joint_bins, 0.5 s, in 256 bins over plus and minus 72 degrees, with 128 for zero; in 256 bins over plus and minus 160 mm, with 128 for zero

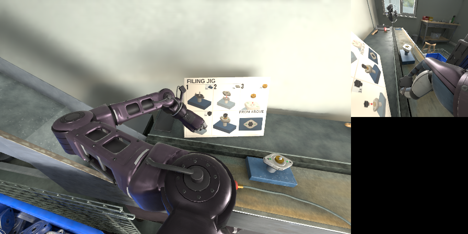R joints 84 7 99 118 -120 -54 107, 108 -511 155, -24 -50 -83, -90 44 0, 18, tips 12 17 104, 12 59 105, 6 37 53, -9 36 47, -18 35 43. Torso joints 594. Base. Head -72 42. Camera 77 -82 577, 23 -71 -67, -95 -31 0

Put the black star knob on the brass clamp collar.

139 154 133 151 150 156 89 10 128 128 128 128 128 128 128 128 128 128 128 128 128 128 128 129 128 128 128 128 128
